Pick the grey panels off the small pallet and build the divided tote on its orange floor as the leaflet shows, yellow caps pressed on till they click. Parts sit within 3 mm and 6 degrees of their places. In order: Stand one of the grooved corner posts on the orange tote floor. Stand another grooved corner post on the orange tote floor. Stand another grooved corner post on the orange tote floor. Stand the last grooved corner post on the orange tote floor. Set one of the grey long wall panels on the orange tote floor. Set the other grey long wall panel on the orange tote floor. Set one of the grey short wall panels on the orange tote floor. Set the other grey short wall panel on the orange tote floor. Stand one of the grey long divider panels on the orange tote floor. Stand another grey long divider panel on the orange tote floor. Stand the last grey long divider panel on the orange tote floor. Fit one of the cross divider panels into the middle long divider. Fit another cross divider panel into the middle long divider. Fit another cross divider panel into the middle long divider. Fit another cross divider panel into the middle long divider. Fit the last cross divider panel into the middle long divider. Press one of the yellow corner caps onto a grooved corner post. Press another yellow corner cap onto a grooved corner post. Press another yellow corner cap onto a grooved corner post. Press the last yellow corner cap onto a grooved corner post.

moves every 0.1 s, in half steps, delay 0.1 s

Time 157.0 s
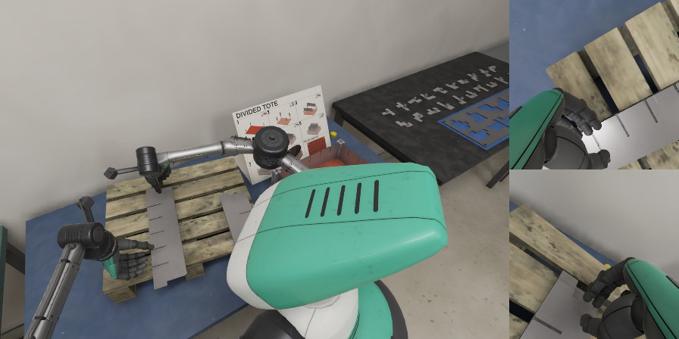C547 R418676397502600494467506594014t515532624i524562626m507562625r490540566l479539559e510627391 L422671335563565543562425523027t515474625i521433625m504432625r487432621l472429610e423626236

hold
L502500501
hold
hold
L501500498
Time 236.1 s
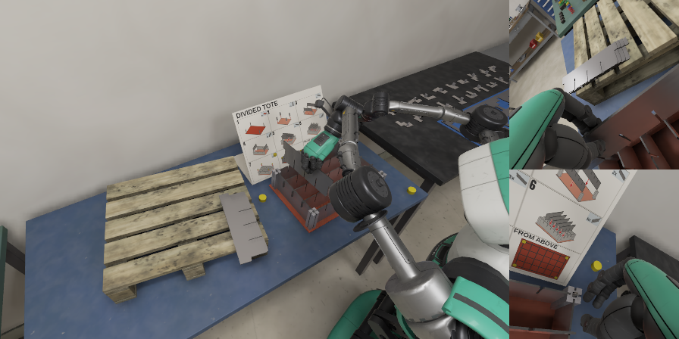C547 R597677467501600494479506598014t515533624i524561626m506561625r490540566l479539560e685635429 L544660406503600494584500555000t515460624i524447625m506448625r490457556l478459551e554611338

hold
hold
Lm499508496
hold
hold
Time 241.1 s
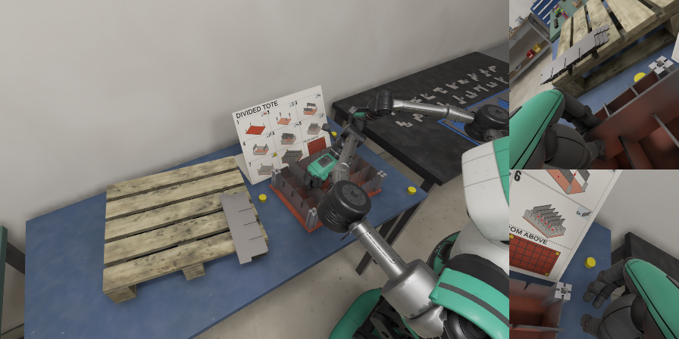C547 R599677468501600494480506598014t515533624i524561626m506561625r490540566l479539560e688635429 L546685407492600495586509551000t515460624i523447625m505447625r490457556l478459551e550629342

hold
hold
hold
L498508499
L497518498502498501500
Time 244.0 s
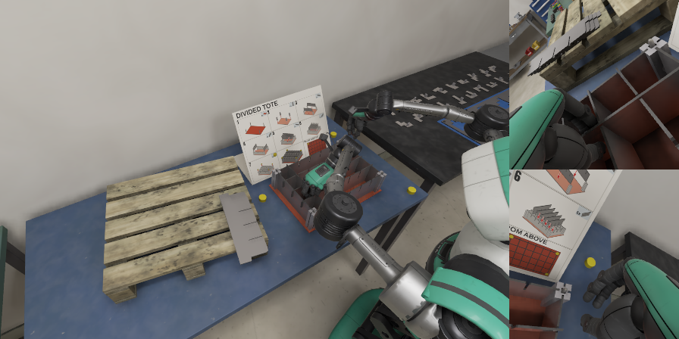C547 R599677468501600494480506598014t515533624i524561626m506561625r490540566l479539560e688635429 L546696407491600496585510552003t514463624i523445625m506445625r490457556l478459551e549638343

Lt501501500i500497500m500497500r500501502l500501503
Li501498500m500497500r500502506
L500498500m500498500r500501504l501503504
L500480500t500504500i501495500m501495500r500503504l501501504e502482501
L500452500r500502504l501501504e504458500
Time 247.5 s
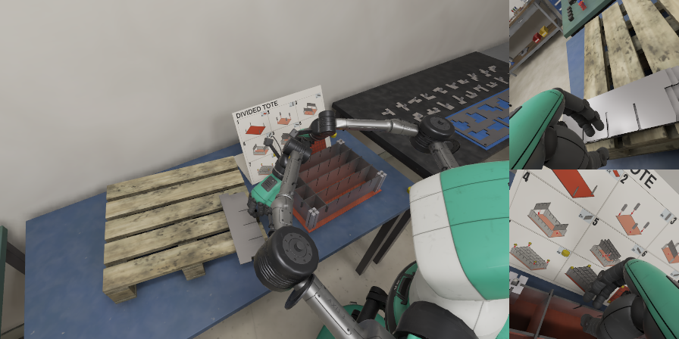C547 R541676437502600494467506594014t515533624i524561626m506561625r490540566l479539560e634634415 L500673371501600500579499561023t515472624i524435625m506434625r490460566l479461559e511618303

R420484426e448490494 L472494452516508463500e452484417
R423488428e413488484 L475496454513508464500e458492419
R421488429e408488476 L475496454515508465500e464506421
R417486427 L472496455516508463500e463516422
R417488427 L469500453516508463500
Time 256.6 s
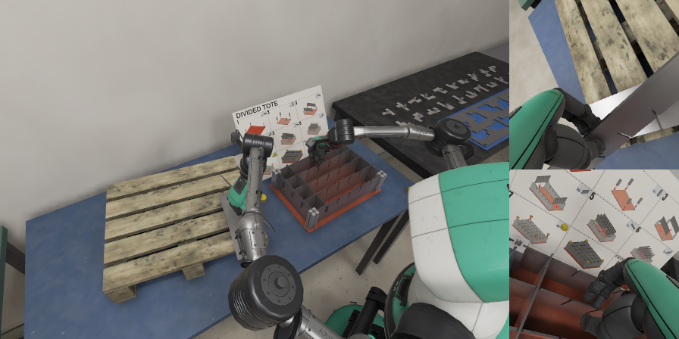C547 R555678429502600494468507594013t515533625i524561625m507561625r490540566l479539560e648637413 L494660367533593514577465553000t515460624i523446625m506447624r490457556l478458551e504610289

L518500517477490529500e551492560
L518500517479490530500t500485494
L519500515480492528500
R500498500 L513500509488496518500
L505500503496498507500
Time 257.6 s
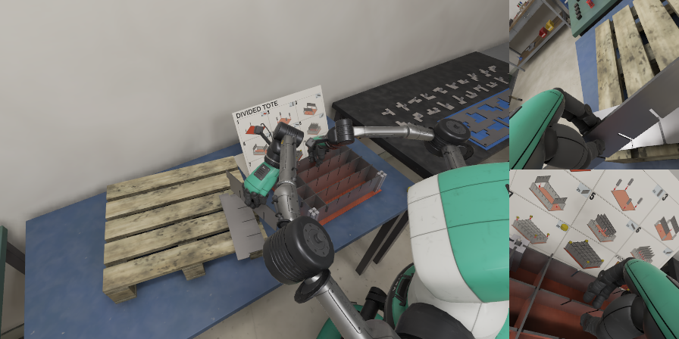C547 R555678429502600494468507594013t515533625i524561625m507561625r490540566l479539560e648637413 L498660371504600495576500565000t515460624i523446625m506447624r490457556l478458551e518609306

B496488496
B493478492
B491470489
B488462487
B486457485
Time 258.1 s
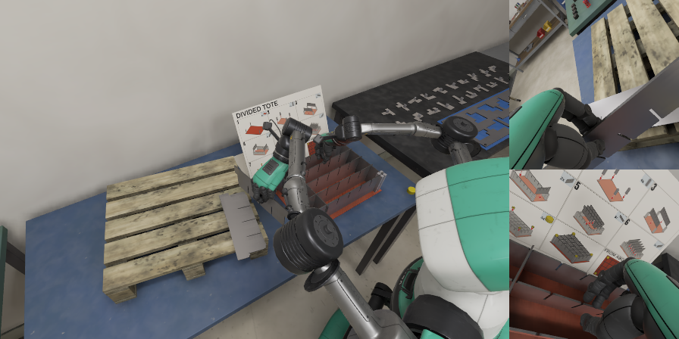C547 R565678435502600494470506595013t515533625i524561625m507561625r490540566l479539560e657637417 L506660377505600496578499563000t515460624i523446625m506447624r490457556l478458551e525609312

B485453483
B485451482
B484450483
B484451483
B485454484
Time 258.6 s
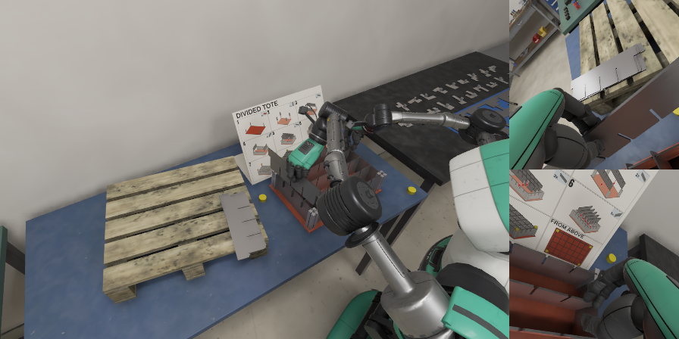C547 R595678451502600494475507597013t515533625i524561625m507561625r490540566l479539560e686637428 L533660397504600495581500558000t515460624i523446625m506447624r490457556l478458551e548609331

B487460486
B490467488
B492475491
B495483494
hold
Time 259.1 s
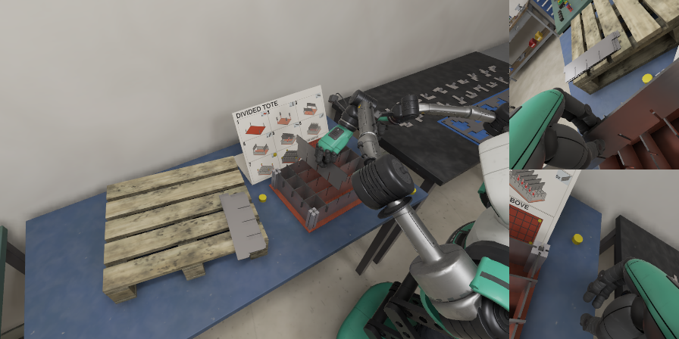C547 R620678463501600493480507598013t515533625i524561625m507561625r490540566l479539560e710637435 L556660412504600495584500555000t515460624i523446625m506447624r490457556l478458551e567609345

hold
hold
hold
hold
hold
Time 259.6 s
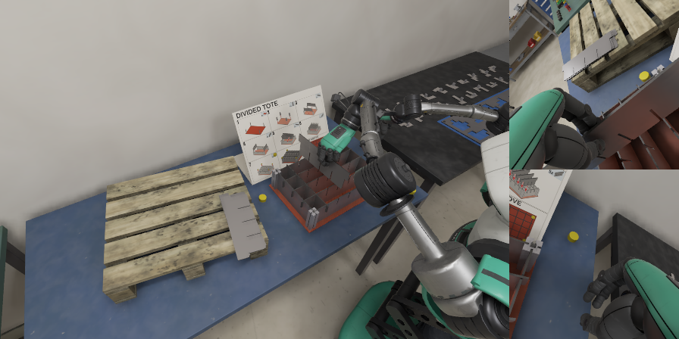C547 R622678464502600494480507598013t515533625i524561625m507561625r490540566l479539560e712637436 L557660413504600495584499554000t515460624i523446625m506447624r490457556l478458551e569609346

hold
hold
L500518500499502502500e494514503
L503536504498506503500e488530509
L503548506495508504500e490540515
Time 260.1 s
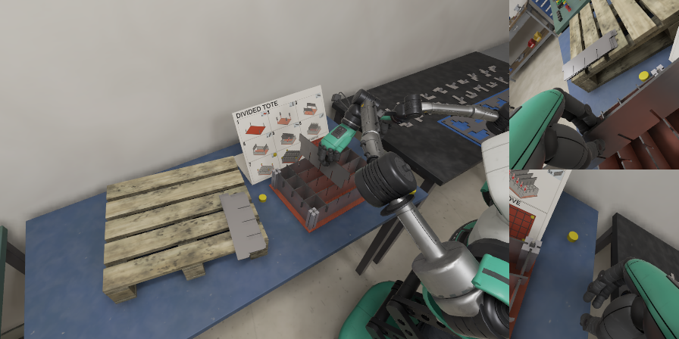C547 R622678464502600494480506598013t515533625i524561625m507561625r490540566l479539560e712637436 L557661413503600495584500554000t515460624i523446625m506447624r490457556l478458551e569610346

L502544508495506504500t499485494e494538515
L503528504e498524508
Le497508501
hold
hold
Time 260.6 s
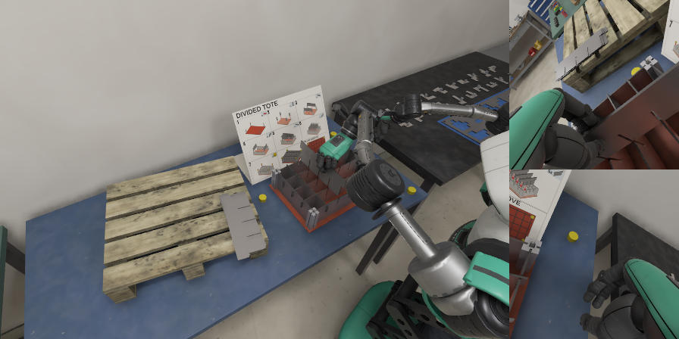C547 R622678464501600494480507598013t515533625i524561625m507561625r490540566l479539560e712637436 L558670415500600491586504550000t514460623i523446625m506447624r490457556l478458551e567617349

hold
hold
hold
L502496501
hold
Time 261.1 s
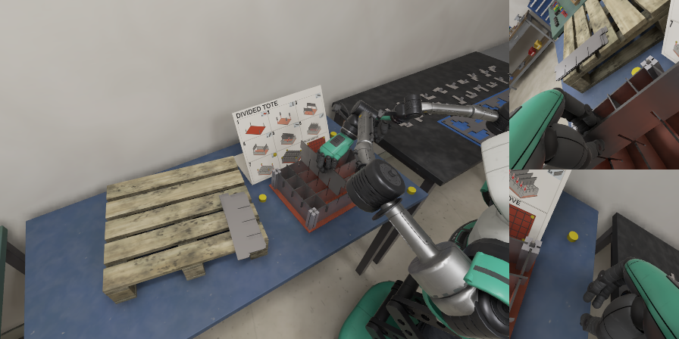C547 R622678464502600494480507598013t515533625i524561625m507561625r490540566l479539560e712637436 L558670414501600491586504550000t514460623i523446625m506447624r490457556l478458551e567617349

hold
hold
L500502500499498502500
L501502498498496503500
L501502498
L500500500501498503500
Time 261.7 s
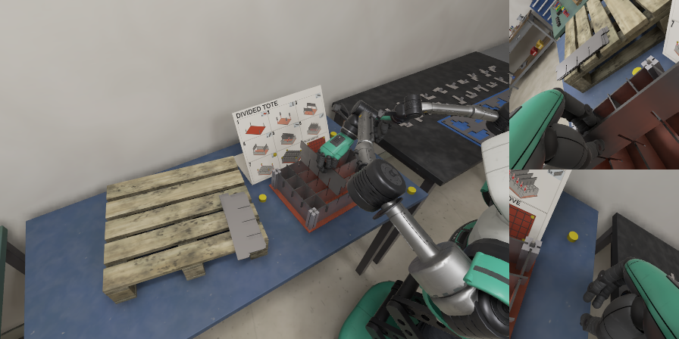C547 R622678464502600494480507598013t515533625i524561625m507561625r490540566l479539560e712637436 L558671415500600490586505552000t514460623i523446625m506447624r490457556l478458551e568618349

L500498500
hold
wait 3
L501498498
hold
hold
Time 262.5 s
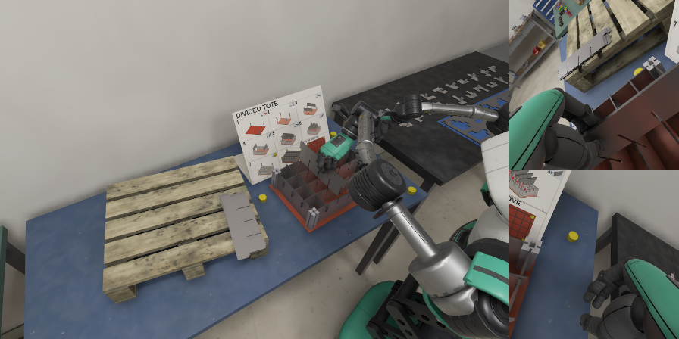C547 R622678464502600494480507598013t515533625i524561625m507561625r490540566l479539560e712637436 L558671414499600491585506552000t514460623i523447625m506447624r490457556l478458551e568618349

hold
L501504498
L501512498
L500516500
L500514500
L500508500
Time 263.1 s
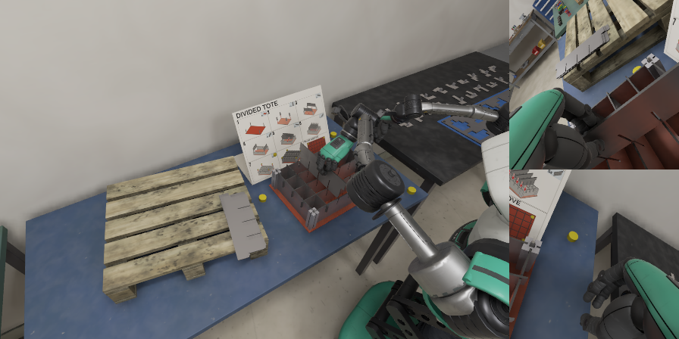C547 R622678464502600494480507598013t515533625i524561625m507561625r490540566l479539560e712637436 L558673414499600491585506552000t514460623i523447625m506447624r490457556l478458551e568619350

hold
hold
L501498498
L501502498
L500518500e492522502
L500536500e490534506
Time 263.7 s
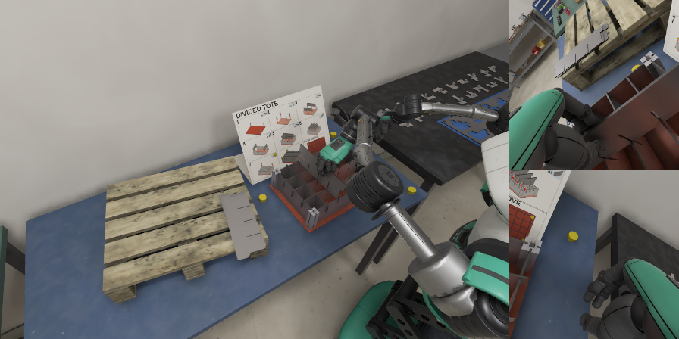C547 R622678464501600494480507598013t515533625i524561625m507561625r490540566l479539560e712637436 L558675414498600491585506552000t514460623i523447625m506447624r490457556l478458551e567620350

L500544500t501485494e489538503
L500538500e492532502
L501528498e494526503
L503518499502498501500
L500508500
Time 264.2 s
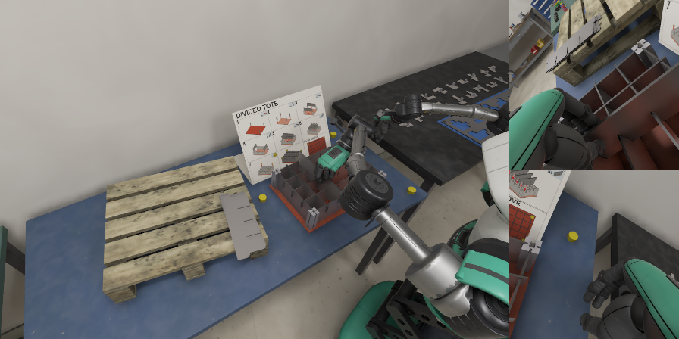C547 R622678464502600494480507598013t515533625i524561625m507561625r490540566l479539560e712637436 L558685414498599490585507552000t514460624i523447625m506447624r490457556l478458551e565628351

L500502500
hold
hold
L501506498
L501516498e496516500
L500532500502502501500e491532500
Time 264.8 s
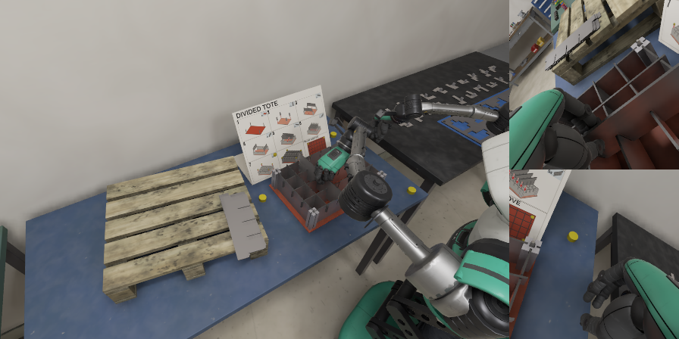C547 R622678464501600494480507598013t515533625i524561625m507561625r490540566l479539560e712637436 L558686414498600491584507553000t514460624i523447625m506447624r490457556l478458551e565629351

L500542500e493540501
L500538500e496534500
L500524500e499522502
L501512498
hold
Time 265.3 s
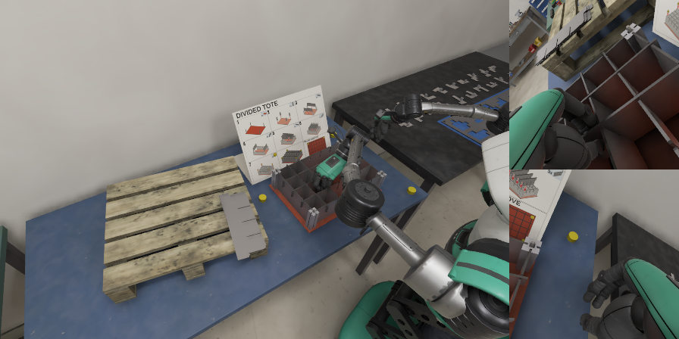C547 R622678464502600494480507598013t515533625i524561625m507561625r490540566l479539560e712637436 L558695414498600491585507552000t514460624i523447625m506447624r490457556l478458551e564637351

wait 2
L500500500t500492498i499504499m500503499
Lt499500500i500501500m500501500
Lt500501500i500499500m500499500
Lt500501500i500498500m500498500
Lt500501500i500497500m500497500
Lt500502500
hold
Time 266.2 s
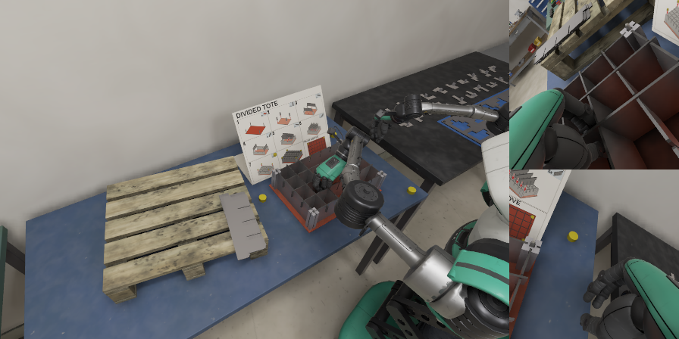C547 R622678464502600494480507598013t515533625i524561625m507561625r490540566l479539560e712637436 L558695414497600491585507552003t514462624i523444625m506444625r490457556l478458551e563638351

Lt501502500i500499500m500499500r500501502l500501502
Li500498500m500498500r500503504l500502503
Lt501502500r500502506l501503504
L500484500t500505500i500495500m500495500r500501503l501501504
L500456500t500505500r500500502e503464499
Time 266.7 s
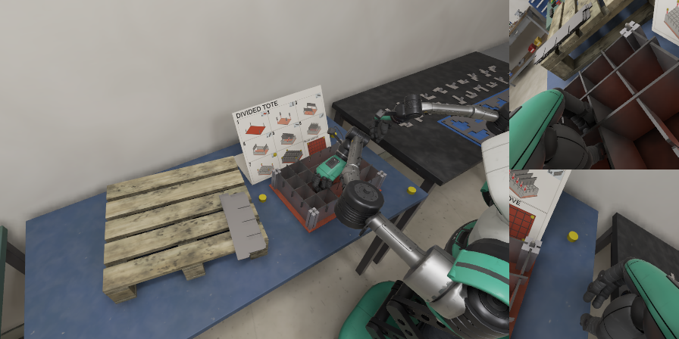C547 R622678464502600494480507598013t515533625i524561625m507561625r490540566l479539560e712637436 L558695414497600491585507552009t515465624i523441625m506441625r490460561l478461555e563638351

L500434500r500500502l500499503e506442497
L501428498l500500502e509438496
L501428498r500500502l500500502e513444498
L500428500r500500502e517444498
L500442500r500500502e514458499
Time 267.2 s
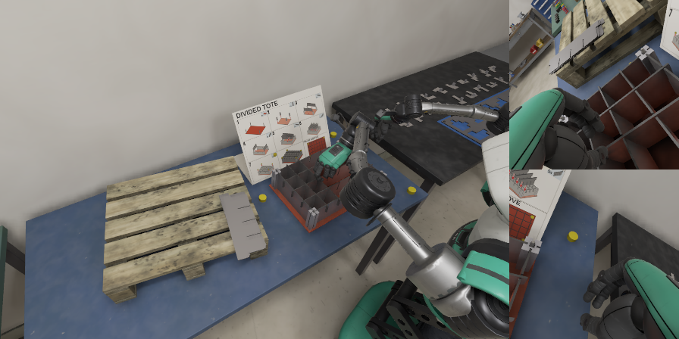C547 R622678464501600494480506598013t515533625i524561625m507561625r490540566l479539560e712637436 L558679414498600492585506552017t515469624i523437625m506437625r490460564l478460559e565625350

L500470500e509478500
Ll501501500e503494502
hold
hold
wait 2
B504506503
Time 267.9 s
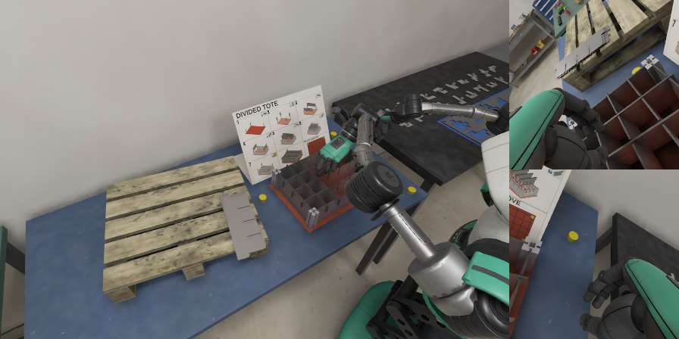C547 R622678464502600494480507598013t515533625i524561625m507561625r490540566l479539560e712637436 L558673415498600492585506552017t515470624i523437625m506437625r490460566l479461559e567620349

B510518507
B518531512
B524542517
B528550521
B529554522
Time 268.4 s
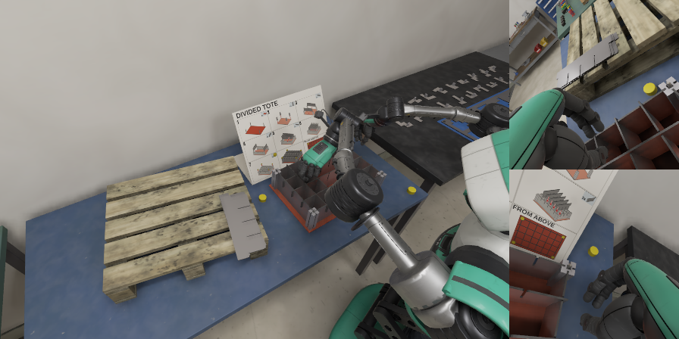C547 R601678459501600494476507597013t515533625i524561625m507561625r490540566l479539560e695637435 L539673407498600491583507556017t515470624i523437625m506437625r490460566l479461559e553620343

B530554522
B528551521
B525544518
B519534514
B512521509
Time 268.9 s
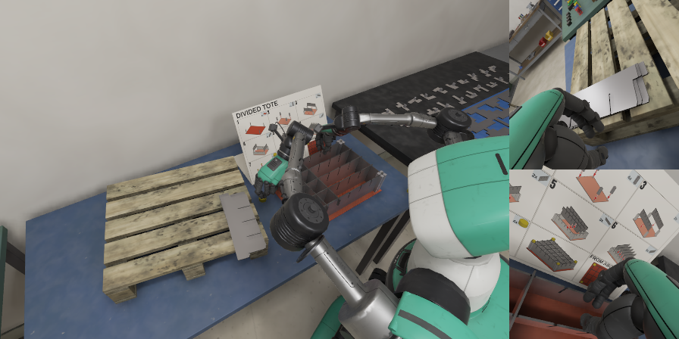C547 R562678446503600494470506595013t515533625i524561625m507561625r490540566l479539560e658637429 L504673389499600492579506562017t515470624i523437625m506437625r490460566l479461559e523620327

hold
hold
hold
hold
hold
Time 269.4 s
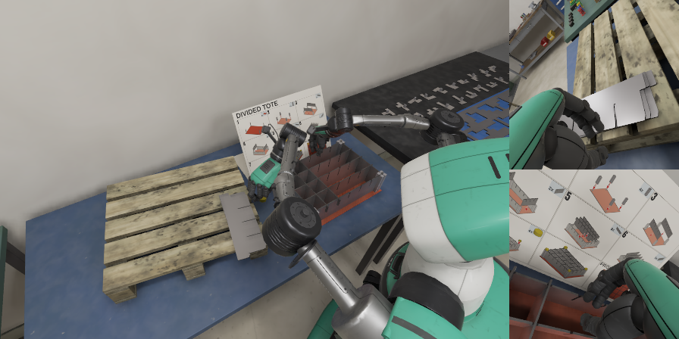C547 R558678444502600494469507595013t515533625i524561625m507561625r490540566l479539560e650637427 L501673387499600491578506562017t515470624i523437625m506437625r490460566l479461559e517620323

hold
L503498499
hold
hold
hold
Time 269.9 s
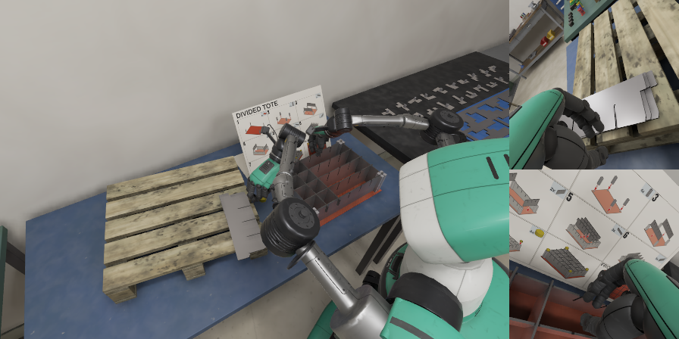C547 R558678444502600494469507595013t515533625i524561625m507561625r490540566l479539560e650637427 L500673387499600492578506562017t515470624i523437625m506437625r490460566l479461559e517620323

R464494473 L487500474506502485500t500502500i500498500m500498500e471478461
R432490449 L476498448513506473500t500505500i500495500m500495500e439470425
R412486433 L468496430517508466500e429476401
R412488433 L468498430518508464500e437484399
R414490436 L472500432515506465500e449486398
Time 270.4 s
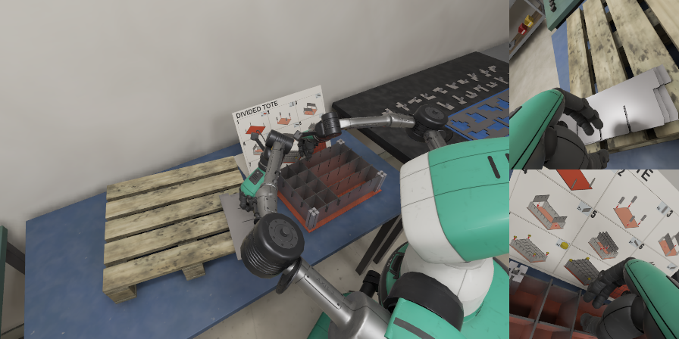C547 R544676434502600494469507595013t515533625i524561625m507561625r490540566l479539560e638635429 L496673377517599500580486559026t514474624i523433625m506433625r490460566l479461559e507615311

R416492437 L474500435515506465500e455498400
R415482439 L473492437517506466500
R418492434 L472502432515508465500
R415486435 L470500435517508466500
R414488436 L470500435517508466500
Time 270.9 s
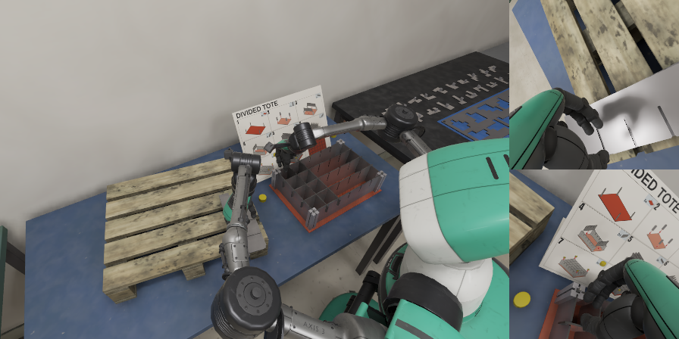C547 R522673418503600494469507595013t515533625i524561625m507561625r490540566l479539560e612632426 L490673361546588513574454549027t514474624i524432625m506432625r490460566l479461559e495616285

R416488437 L471502436515508465500
R416488437 L472500434515508465500
R416488437 L473500437517506466500
R416490437 L472502439517506466500e500526438
R418490438502500501500 L474502440515508465500
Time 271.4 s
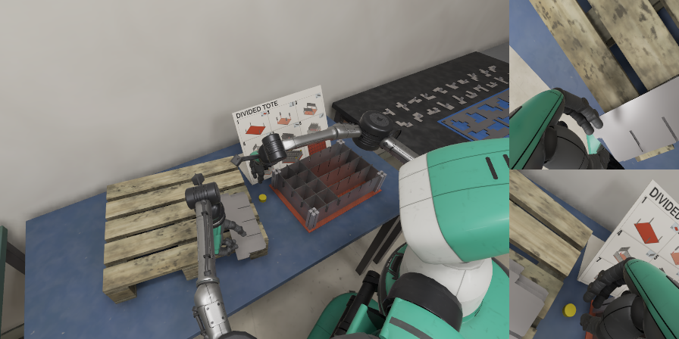C547 R500671402503600493469507595013t515533625i524561625m507561625r490540566l479539560e588630414 L484673344571567521558427535027t514474624i524432625m506432625r490460566l479461559e491625265

R425494442 L473502442515508465500
R440508455 L474502444517508466500
R457522470 L474502447517506466500
R476538485 L477500451517506466500
R489544491 L480500457516506468500
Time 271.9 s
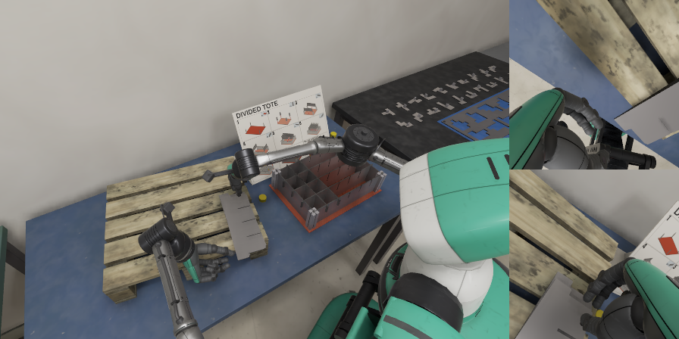C547 R484673390503600494469507595013t515533625i524561625m507561625r490540566l479539560e572629397 L478672330589539524534408520027t514474624i524432625m506432625r490460566l479461559e492632254

R497530498 L487500474511506481500
L494500490504502493500
R502500501 L501498498
hold
hold
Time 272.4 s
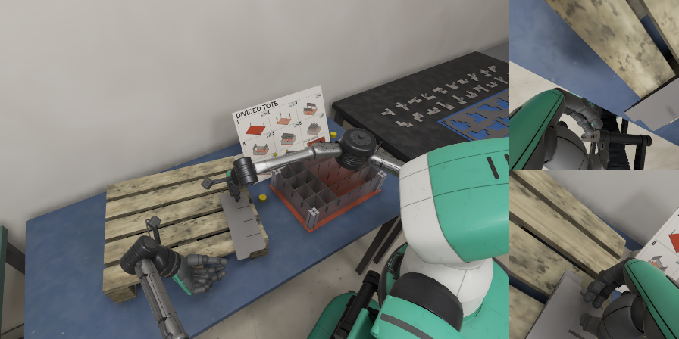C547 R483678390502600494469506595013t515533625i524561625m507561625r490540566l479539560e571632396 L476672325594526524524404513027t514474624i524432625m506432625r490460566l479461559e492635252

hold
hold
L499500502
hold
L500500500
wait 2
R497520519500502500500 L505506503505504487500
R492538535500504500500 L512514507511506476500
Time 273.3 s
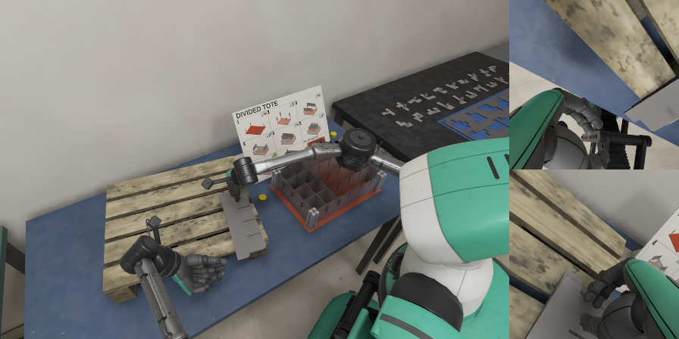C547 R483678390502600494469506595013t515533625i524561625m507561625r490540566l479539560e571632396 L476672325593526524524404513027t514474624i524432625m506432625r490460566l479461559e492635253

R492536530 L515524510513506473500
R497518510 L514528512512506475500
R503506490 L515536515509504480500e495518522
R508506477 L514544519508504486500
R514506462500498500500t500498500 L514556524505502491500
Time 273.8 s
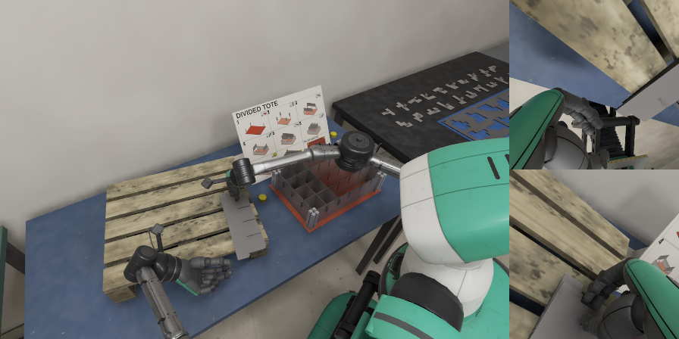C547 R482683394502600494470506595012t515535624i524561625m507561625r490540566l479539560e571635396 L479677328598505520504400503027t514474624i524432625m506432625r490460566l479461559e490640257

R516506450500496500500t499496501 L513560526
R519506442500496500500t499495501 L509540516
R521504438498494499500
R521506438498494499500t499494501m499500500
R520506440499494497500
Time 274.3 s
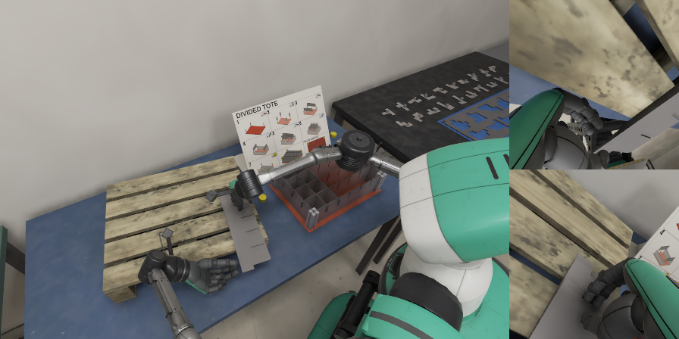C547 R486683382501600494468506594011t515535624i524561626m507561625r490540566l479539560e572635397 L482688332598500519500400501027t514474624i524432625m506432625r490460566l479461559e490645262

R521506438499494497500t499494502
R519506442498494499500m500500501
R514506462
R507506483t500494501
Ri500499500
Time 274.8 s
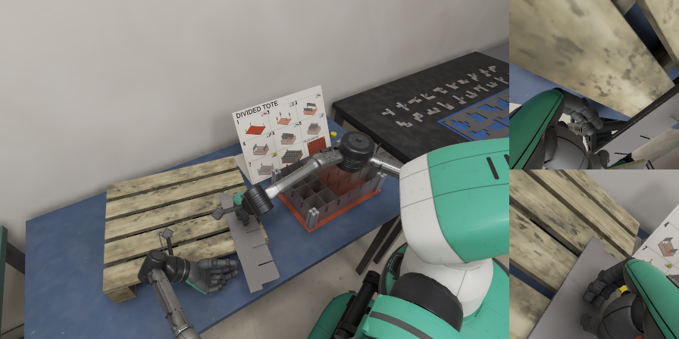C547 R490683369502600493464507593013t515533625i524561626m506561625r490540566l479539560e571634395 L482688332598501520501400501027t514474624i524432625m506432625r490460566l479461559e490645262

hold
Rm501500500
hold
Rt500499501
R501506498t500499500
Rt500499500i499500500 L502500501t501499500
Rt500500499 L517500507t501496500i500504500m500504500
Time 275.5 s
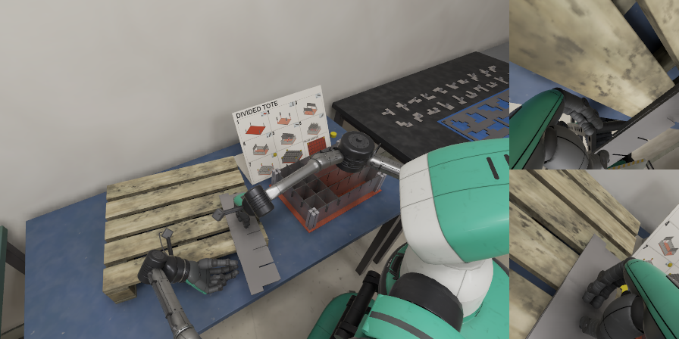C547 R490683369502600493464508593016t515530625i524561626m507561626r490540566l479539560e571634395 L482688332598501520501400501027t514474624i524432625m506432625r490460566l479461559e490645261

Rt500501500 L535500515501498498500
Ri500501499m499500500 L546500521t500499500i500499500m501500500
Rt500502500 L547500522t500493498i500502499m500502499r500500499l500499499
L533500514t500501500i500499500m500499500r500500501l500499500
Rt500502500i501500501 L515500506t500495499i500503500m500503500r500500499
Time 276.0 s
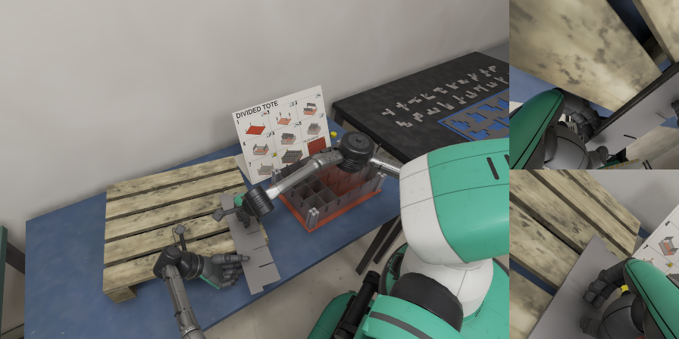C547 R490683369502600493464508593016t515531625i523561625m506561625r490540566l479539560e571634395 L491688336598500520500400501018t515468623i524435625m506436624r490460565l479461559e490645259

Rt501504499i500501500m500498499 Lt501490498i499505499m500505499r500500497l500500498
Rt501508498i500499500m500496499r500500498l500500499 Lt500503501i500499501m500500501r500500501l500501500
Rt501512497i499497499m500495498r500500497l501500497 Lt499501502i500502501m500503501r500500502
Rt501511497i500496499m500495498r500500497 Lt499506502i501502501m500503501
Rt501506498i500498499r500500497l501500497 Li500506500m500505500l500500501
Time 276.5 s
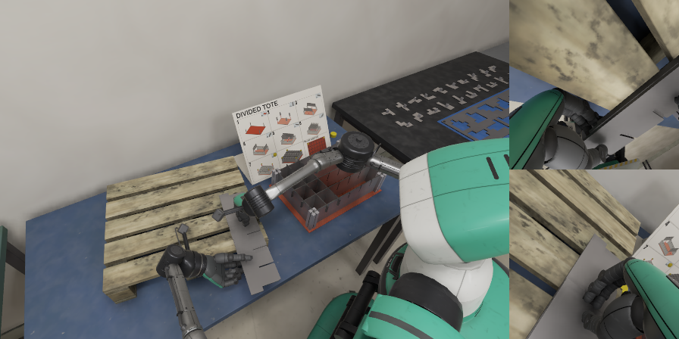C547 R490684369502600493464507593006t515539623i523560625m506560625r490540564l479539558e571634395 L492688337598500520500400501014t515468624i523438626m506439625r490460566l479461559e490645258

Rt501500500m500497499r500500497 L500498500i500506500m500505500
Rt500496501i500502500m500499500r500500497l500500498 Li500506500m500505500
Rt499495502i500502501l500501498 Li500506500m500505500
Rt499495502i500502501m500500501r500501499 Lt500497499m500501499
Rt499495502m500501501r499502500l500501500 Lt501491498i499504498m500502498r500500499l501500499
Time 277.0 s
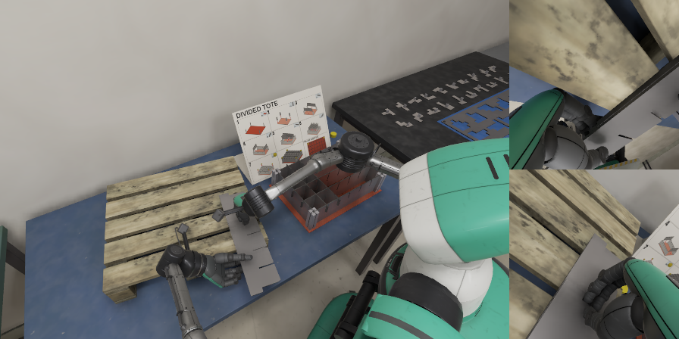C547 R490684369502600493464507593003t516542622i523560624m506558624r490540560l479540554e571634395 L492688337598500520500400501009t515470625i524445627m506447626r490460566l478461560e490645258

Rt499494502m500502501 Lt502485496i498507496m500505497r500500497l501500497
Rr500500502l500500502 Lt502483494i498509495m499507496
Rt499494501 Lt501488496i498508497m499505498r500500497l501500497
Rt499491502m500502500r500499505l500499504 Lm499505498r500500497l501499497
Rt499490502l500499504 Li498509497r500500497
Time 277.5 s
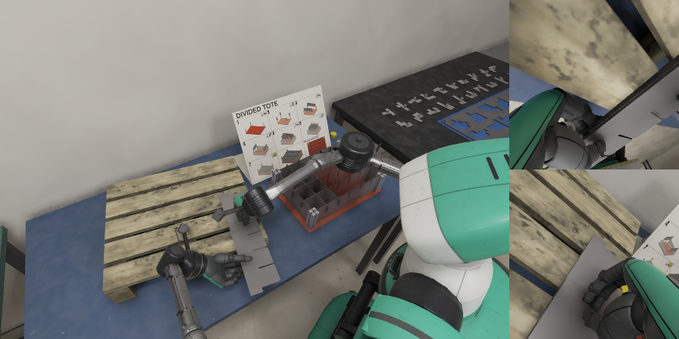C547 R490684369502600493464507593006t515539622i523561625m506560625r490541562l479540556e571634395 L492688337598500520500400501000t515462623i523446625m506448624r490460563l479461556e490645258

Rt499490503r500500502 Lm500506497r500500497l500500498
Rt499490503r500500501 Lr500500497l500500498
Rt500491502r500500501 Lt501488496l500500498
R501502498t500489502i500502501m500502500 Lr500499498l500499498
R499470502t500489501i500503500m500503500 Lt501487495m500507497
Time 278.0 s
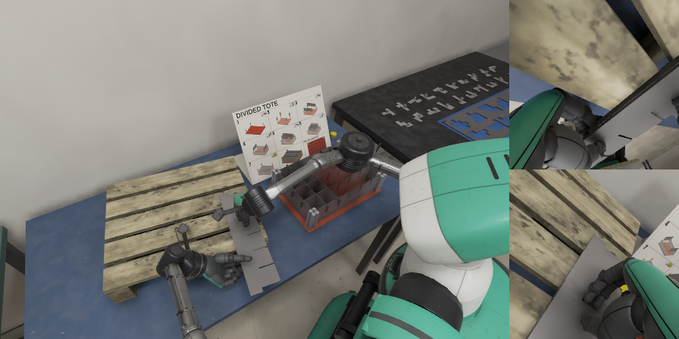C547 R490683369502600493464507593014t515533624i523561625m506561625r490540566l478539560e571634395 L492688337598500520500400501000t515462623i524446625m506448624r490460559l479460552e490645258

R498428508t500496501i500499500m500499500 L500498500r500499499l500499499
R507406516t500508499 L497478498e501486498
R522414522t500506499i501500500m500499500e524436511 L494452499i498509496r499499499l500499499e499478497
R550446534t500506499i501500500m500499500e543438538 L493436505500498504500e499474497
R577480547t500502499e561462563 L493440512497498510500t500489496i499507497m499505497r500499499e499474502
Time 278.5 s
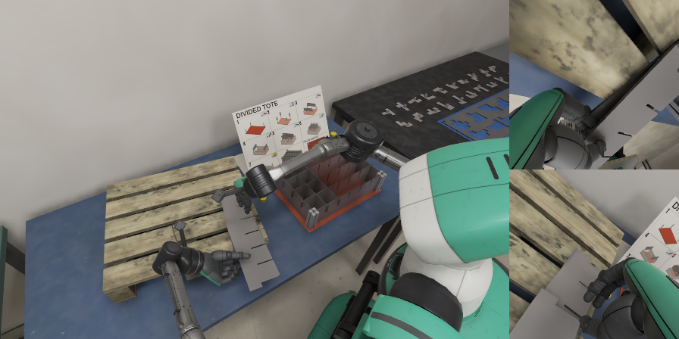C547 R493666372502600493464507593016t515531625i524562625m506562625r490540566l478539560e573625396 L491682337598500521500400500000t516461623i523447625m507449624r490459557l478459551e490643258

R595502555500502500500t500501500i500499500e577472575 L495448529494496519500t500487495i498508497m499505497r500498499
R601508556e586478573 L497458546492492527500
R604510555501502498500e588488567 L501464556489490533500
R604512555e590502564 L503468557487490536500
R601512556499502497500 L505470557487490536500
